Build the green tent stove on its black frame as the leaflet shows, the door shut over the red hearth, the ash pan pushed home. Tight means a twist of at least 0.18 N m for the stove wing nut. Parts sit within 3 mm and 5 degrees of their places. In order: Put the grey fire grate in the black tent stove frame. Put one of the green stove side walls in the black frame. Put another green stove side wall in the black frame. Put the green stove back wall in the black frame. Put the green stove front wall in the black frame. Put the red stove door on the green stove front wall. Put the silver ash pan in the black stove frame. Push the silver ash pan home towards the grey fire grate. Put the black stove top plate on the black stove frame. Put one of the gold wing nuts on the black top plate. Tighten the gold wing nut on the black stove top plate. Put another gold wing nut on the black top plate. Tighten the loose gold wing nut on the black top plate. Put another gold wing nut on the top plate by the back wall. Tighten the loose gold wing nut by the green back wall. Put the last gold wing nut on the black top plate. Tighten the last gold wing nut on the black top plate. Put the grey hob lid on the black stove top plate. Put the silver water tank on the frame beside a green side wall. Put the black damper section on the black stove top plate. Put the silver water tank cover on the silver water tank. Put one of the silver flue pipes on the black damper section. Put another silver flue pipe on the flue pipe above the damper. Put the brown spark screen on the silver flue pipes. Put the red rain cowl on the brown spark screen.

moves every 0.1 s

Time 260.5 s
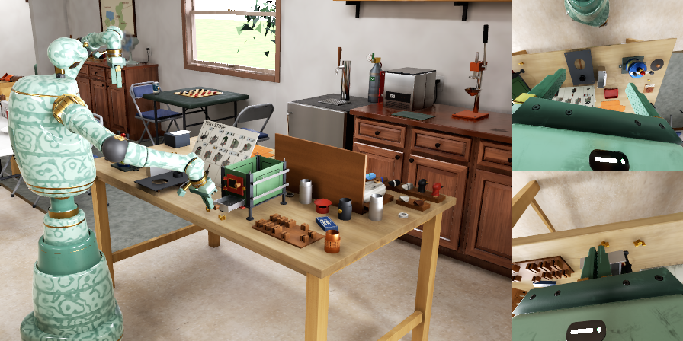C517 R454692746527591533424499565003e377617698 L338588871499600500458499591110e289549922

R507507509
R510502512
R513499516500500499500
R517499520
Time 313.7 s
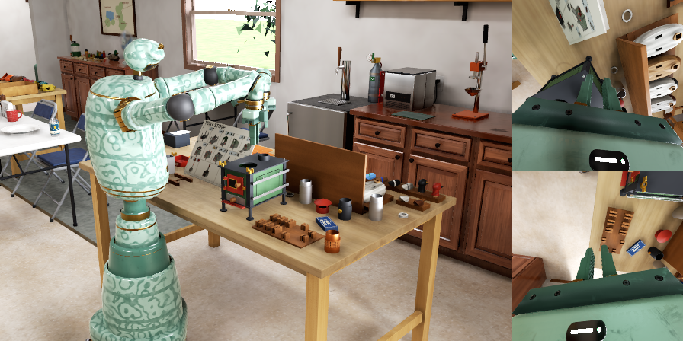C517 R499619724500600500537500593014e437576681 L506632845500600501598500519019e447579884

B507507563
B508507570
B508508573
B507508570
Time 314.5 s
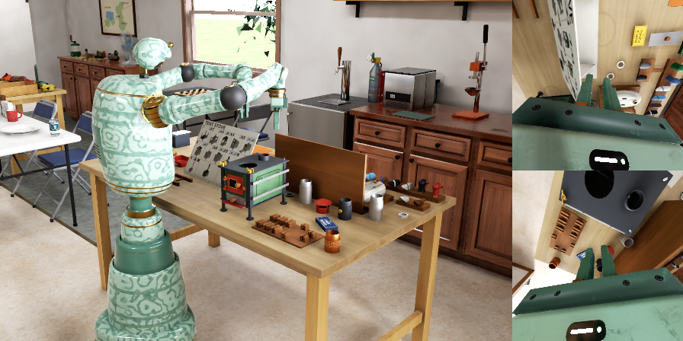C517 R520618781500600500502500600014e478576720 L484632897500600500585500552019e414579914

B502502512
hold
hold
hold
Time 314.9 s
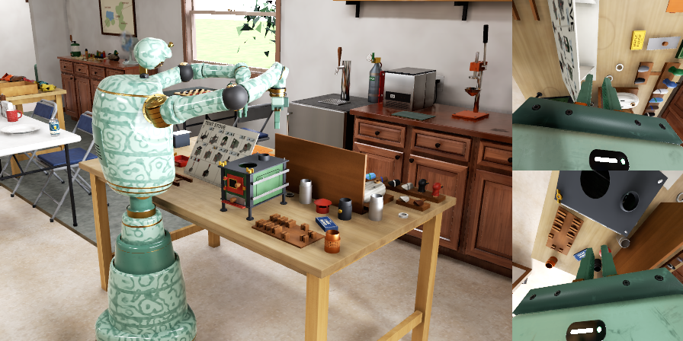C517 R520618783500600500501500600014e480576723 L483632898500600500585500553019e412579915

hold
hold
L495502505500503500500
L489504512500507500500
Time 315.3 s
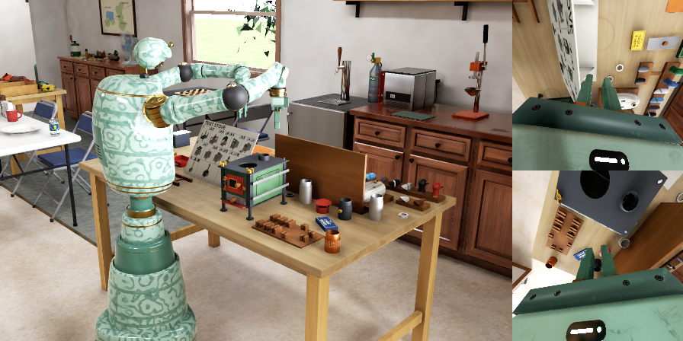C517 R520619783500600500501500600014e480576723 L482633900500600500586500550019e412579916

L481509523500512500500
L474512532500517500500
L468516540500521500500
L465517543500524500500
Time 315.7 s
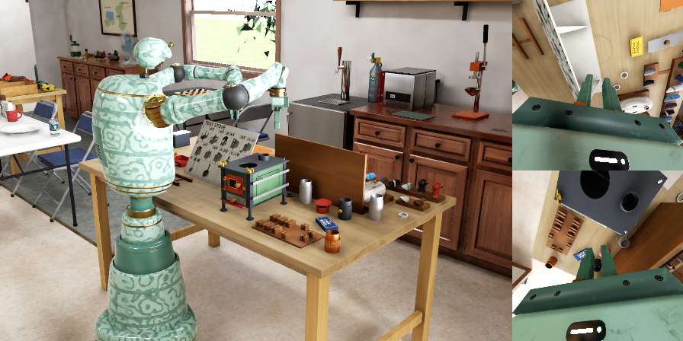C517 R520618783500600500501500600014e480576723 L471638914500600500596500526019e401581925

L463518544500525501500
L462519545500525501500
L462520543500525500500
L461521542500525500500
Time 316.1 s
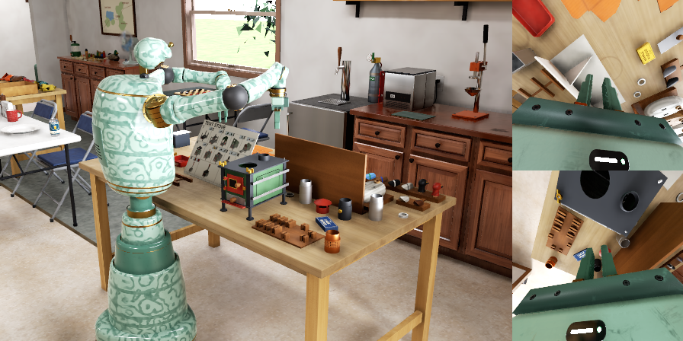C517 R520618783500600500501500600014e480576723 L456647933500600500599500489019e385585934

L460521541500525500500
L460522541501525500500
L459523539501525500500
L459524538500525501500
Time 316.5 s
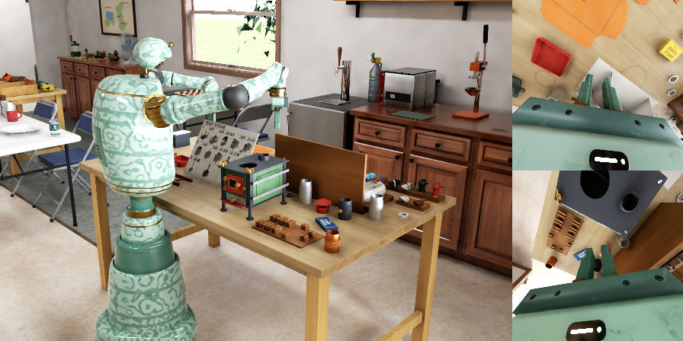C517 R520618783500600500501500600014e480576723 L439656951501600500589500454019e369589939

L459524537500524501500
L459525536501525500500
L457526535501525500500
L457526534500525500500
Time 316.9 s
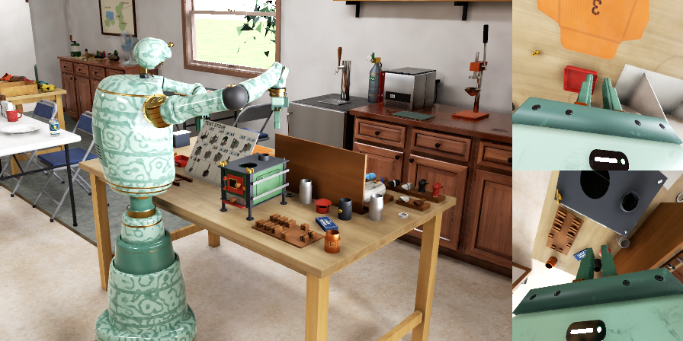C517 R520618783500600500501500600014e480576723 L421668967500600500567500426019e357594940

L456527533500525500500
L456528532501525500500
L456528531501525500500
L455529530500525500500
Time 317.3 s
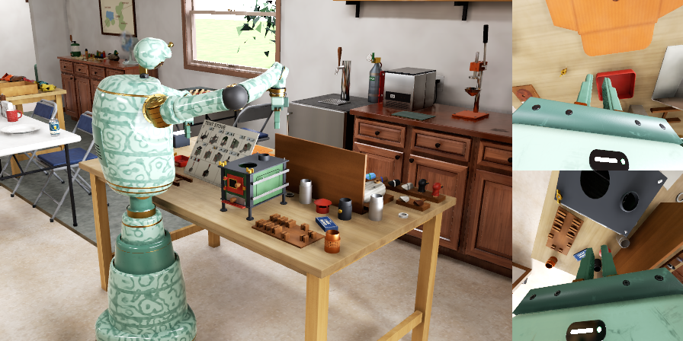C517 R520618783500600500501500600014e480576723 L403680980500600500536499407019e349598939

L455529529500525500500
L456528529501525501500
L460525526501523501500
L465522522501520500500
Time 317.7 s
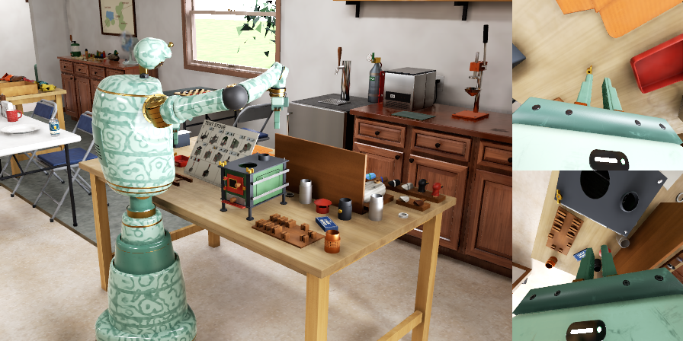C517 R520618783500600500501500600014e480576723 L386692992500600499502499400019e349603939

L474516517501515500500
L483510511501510500500
L492505505
hold
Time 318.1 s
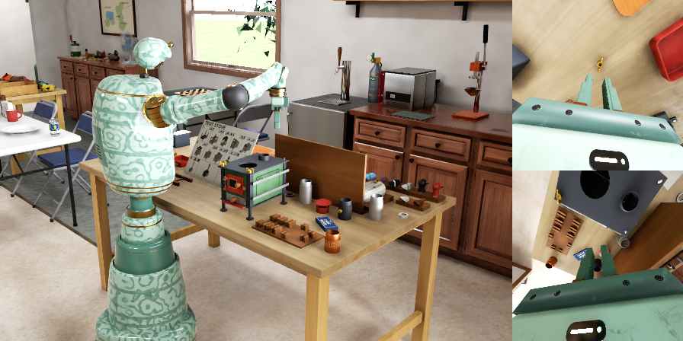C517 R520618783500600500501500600014e480576723 L379696996501600500490500401019e351607938

hold
hold
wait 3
L504504499
L509510498499501501500
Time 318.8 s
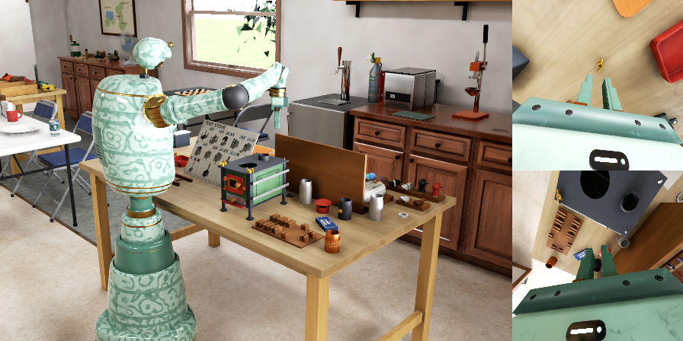C517 R520618783500600500501500600014e480576723 L380697996500600500490500401019e351607938

L510517498
L508522498
L504520499
L501514500
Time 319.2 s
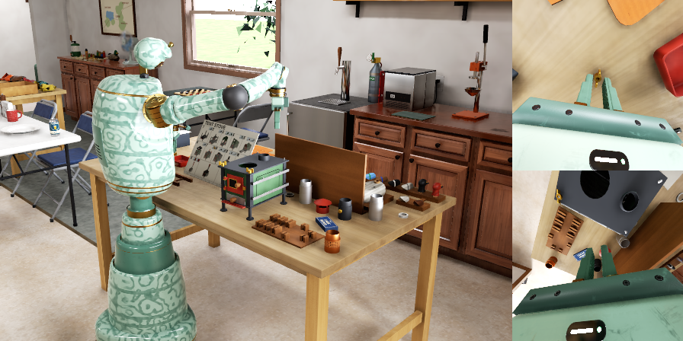C517 R520618783500600500501500600014e480576723 L383706995500600499489499401019e359614937

L499507500
hold
hold
hold
L500500500501500500481
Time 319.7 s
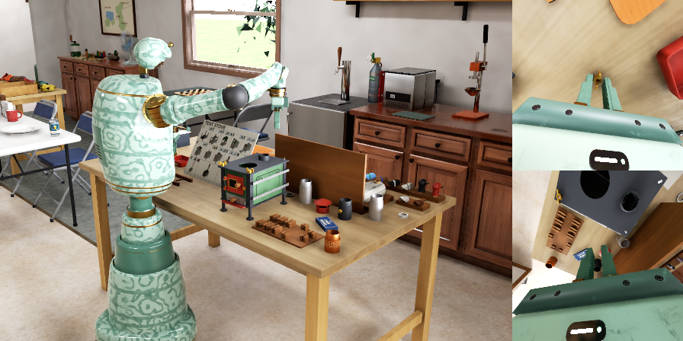C517 R520618783500600500501500600014e480576723 L383707995500600499489499401019e360616937

hold
L500499500500500500500
hold
hold
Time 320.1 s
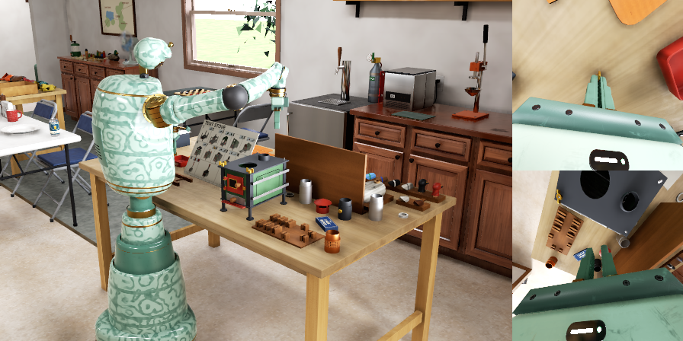C517 R520618783500600500501500600014e480576723 L383707995500600500489500401003e360616937

hold
L499495500
L499487499
L502478495
L507469488e476469505
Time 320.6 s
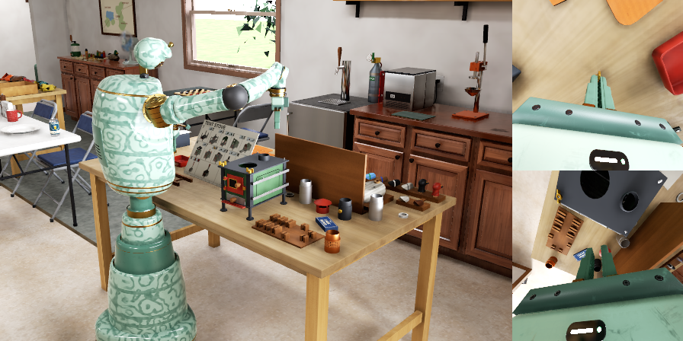C517 R520618783500600500501500600014e480576723 L384702995500600500489500401003e356611938

L514462480499500499500e473467503
L521457470
L525455465
L526453463
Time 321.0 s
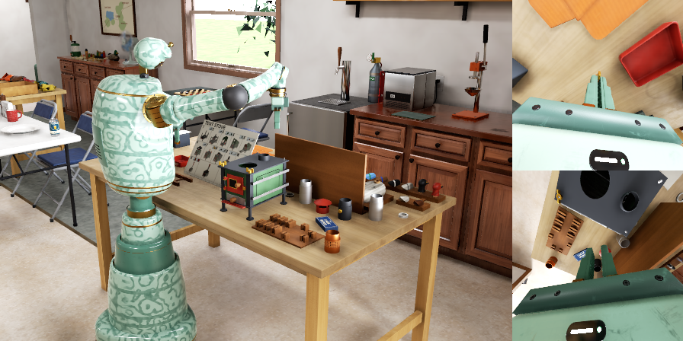C517 R520618783500600500501500600014e480576723 L391684984500600500489500401003e343599938

L527453463
L528454463
L528455462
L529455460
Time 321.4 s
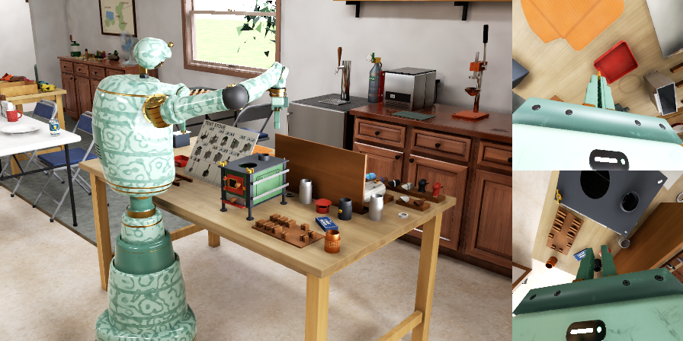C517 R520618783500600500501500600014e480576723 L402665968500600501489501401003e338595937

L530458459
L532460458
L533462456
Re500501500 L534465454e525484504
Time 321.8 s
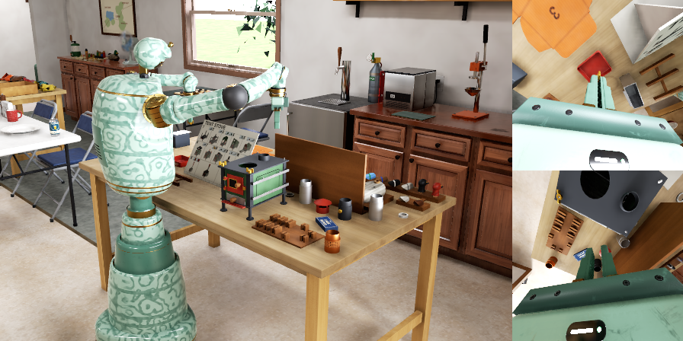C517 R520618783500600500501500600014e480576723 L415648951500600501489501401003e343592938

L534470453498499500500e530482503
L535473453499497500500
L536478451499495500500
L537482448499494500500
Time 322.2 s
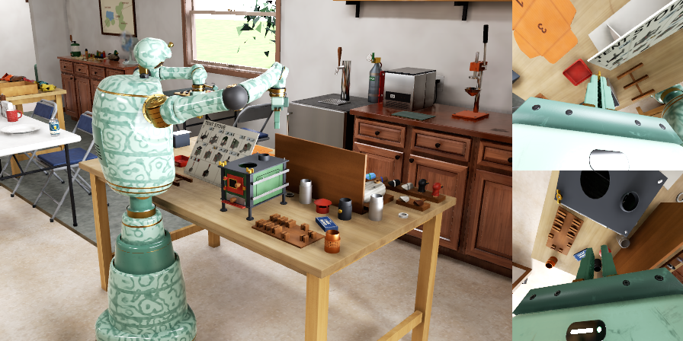C517 R520618783500600500501500600014e480576723 L429636931499600500493500400003e357585939

L537488448499494499500
L538492448499494499500
L538497448499494500500
L539500447500494500500
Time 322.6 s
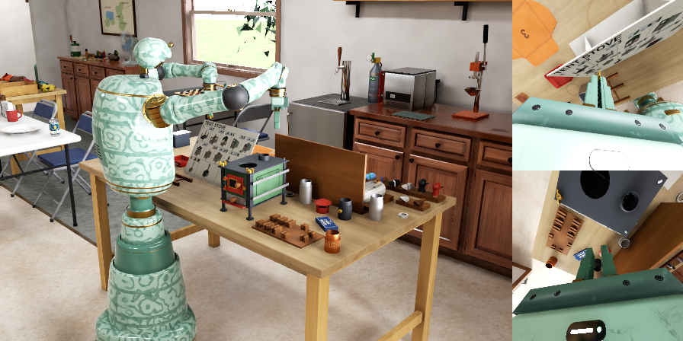C517 R520618783500600500501500600014e480576723 L445633908499600500502500400003e377581936

L539503447500494499500
L539504447499494499500
L539506447499494499500
L538508448500494499500
